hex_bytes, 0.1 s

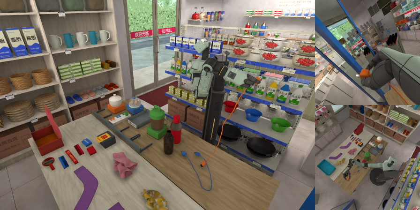R 540 360 896, 92 36 13, 14 0 -99, 15, tips 20 32 149, 21 78 150, 8 54 75, -13 52 67. Base. Camera 1043, -1 49 87, 100 1 0

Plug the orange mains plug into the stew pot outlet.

85F7C879D7BC80581EFEC800800800800800800800800800800800800800800800
